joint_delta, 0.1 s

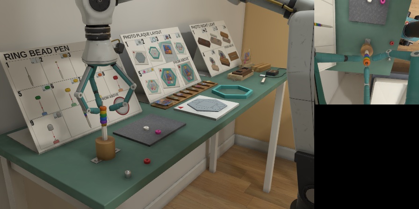R joints 117 -9 -110 68 -61 78 86, 480 234 112, 0 0 -100, -97 26 0, 30, tips 0 -22 167, 19 11 168, -18 11 167. Torso joints 295. Camera -145 643 410, 68 -65 -34, -70 -72 0

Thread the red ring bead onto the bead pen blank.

R507501505497504508498501t500500500i500500500m500499500
